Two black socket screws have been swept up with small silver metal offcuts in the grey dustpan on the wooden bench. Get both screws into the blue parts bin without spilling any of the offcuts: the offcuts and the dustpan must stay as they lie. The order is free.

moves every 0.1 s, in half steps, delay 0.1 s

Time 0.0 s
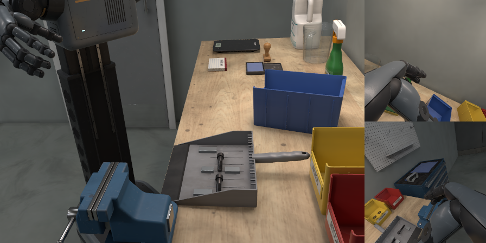C528 R426549429580558512510506401096t517487622i529606624m506607625r482607621e327577487 L537535541525547415405494469096t517513622i529394624m506393625r482393621e500527660

hold
R500504500 L500504500
R500514500e500514500 L500514500e500514500
R500526500e500528498 L500526500e500528500
R500536500e500538498 L500536500e500540500
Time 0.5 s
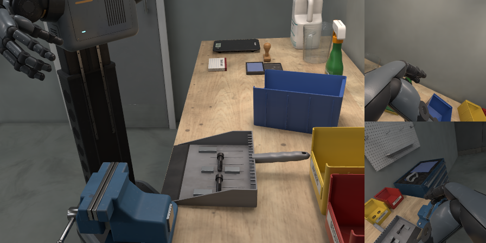C528 R426553429580558512510506401096t517487622i529606624m506607625r482607621e327580487 L537539541525547415405494469096t517513622i529394624m506393625r482393621e500530660

R500546500e500544502 L500546500e500544500
R500552500e499548506 L500552500e498544502
R500550500e499546504 L500550500e498542502
R500544500e500542500 L500544500e500542500
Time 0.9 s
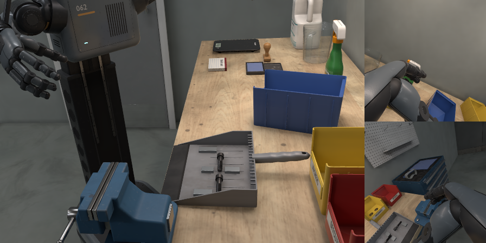C528 R426563429580558512510506401096t517487622i529606624m506607625r482607621e327590488 L537550541525547415405494469096t517513622i529394624m506393625r482393621e500540660

R500544500e500544500 L500544500e500544500
R500542500e500542500 L500542500e500544500
R500540500e500542500 L500540500e500544500
R500540500e500542500 L500540500e500542500
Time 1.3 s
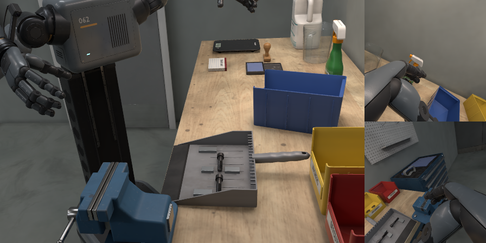C528 R426572429580558512510506401096t517487622i529606624m506607625r482607621e327598488 L537558541525547415405494469096t517513622i529394624m506393625r482393621e500547660

R500542500e500542500 L500542500e500542500
R500544500e500542500 L500542500e500542500
R500542500e500542500 L500540500e500542500
R500538500e500540498 L500538500e500542500
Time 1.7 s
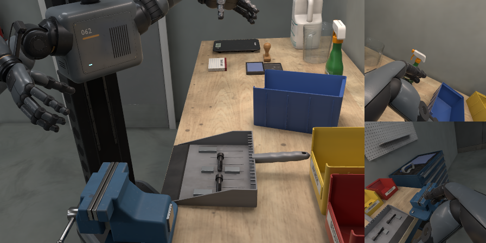C528 R426583429580558512510506401096t517487622i529606624m506607625r482607621e327609488 L537569541525547415405494469096t517513622i529394624m506393625r482393621e500559660

R500528500e501536494 L500530500e502542498
R500516500e501524494 L500518500e502528498
hold
hold
